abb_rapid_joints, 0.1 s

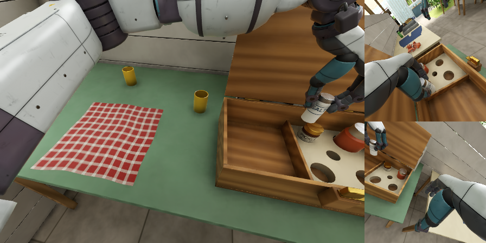R joints 135 116 -67 124 97 -83 12, 418 -595 281, 0 0 -100, 100 -4 0, 100, tips 21 -2 154, 30 118 154, 6 118 154. L joints 134 17 -85 99 102 -60 -3, 633 -228 208, -1 1 -100, -8 100 1, 25, tips 22 -33 153, 29 -78 154, 6 -78 154. Torso joints 293. Base. Camera 252 24 443, 66 21 -72, 30 -95 0
T_ROB_R: MoveAbsJ [135.2,115.6,-66.6,124.4,97.2,-82.5,12.3], vmax, fine, tool0;
T_ROB_R: g_MoveTo 99.9;
T_ROB_R: Set_thumb [21.2,-2.3,153.6];
T_ROB_R: Set_index [29.8,118.2,154.5];
T_ROB_R: Set_middle [5.9,118.0,154.4];
T_ROB_L: MoveAbsJ [134.5,17.1,-84.6,99.2,102.0,-59.9,-2.9], vmax, fine, tool0;
T_ROB_L: g_MoveTo 24.7;
T_ROB_L: Set_thumb [21.6,-33.0,153.2];
T_ROB_L: Set_index [29.3,-78.4,154.0];
T_ROB_L: Set_middle [5.6,-77.9,154.4];
Set_torso [292.7];
Set_base [0.0,0.0,0.0];

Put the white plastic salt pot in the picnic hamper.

T_ROB_R: MoveAbsJ [135.2,115.6,-66.8,124.4,97.2,-82.5,12.3], vmax, fine, tool0;
T_ROB_R: g_MoveTo 100.2;
T_ROB_R: Set_thumb [21.4,-2.6,153.5];
T_ROB_R: Set_middle [5.9,118.2,154.5];
T_ROB_L: MoveAbsJ [133.6,10.6,-84.0,93.6,102.8,-60.0,-6.5], vmax, fine, tool0;
T_ROB_L: g_MoveTo 10.1;
T_ROB_L: Set_thumb [21.3,-49.0,149.2];
T_ROB_L: Set_index [29.1,-69.5,151.2];
T_ROB_L: Set_middle [5.7,-71.1,151.9];
